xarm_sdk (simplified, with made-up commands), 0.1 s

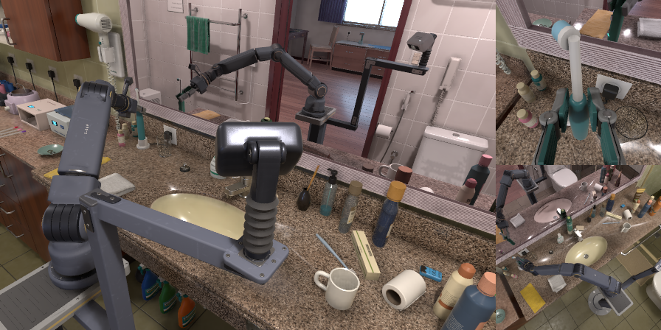R 672 468 1112, 80 35 -49, 40 -92 1, 22. Camera -128 -589 1594, 74 46 -49, 56 -82 6
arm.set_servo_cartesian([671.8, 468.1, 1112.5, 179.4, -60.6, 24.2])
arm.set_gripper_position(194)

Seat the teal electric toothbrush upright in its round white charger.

arm.set_servo_cartesian([696.7, 500.8, 1108.5, 179.9, -61.0, 26.8])
arm.set_gripper_position(4)
